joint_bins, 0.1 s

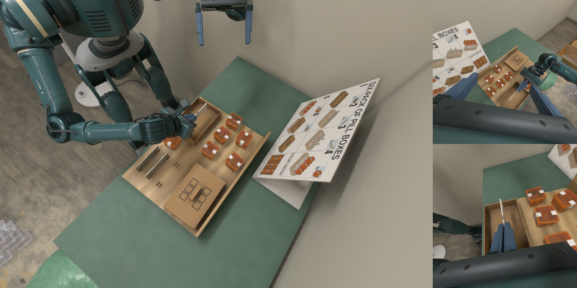R joints 49 22 -42 85 -90 82 -56, 490 -7 96, -13 76 -64, 99 17 1, 2. L joints 74 30 -31 113 -112 100 16, 496 107 359, 59 -46 -67, -68 -72 -10, 110. Torso joints 382. Camera 807 -271 739, -26 35 -90, 70 71 8

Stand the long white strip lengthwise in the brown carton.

127 125 125 130 125 125 132 1 128 128 128 128 128 128 128 255 128
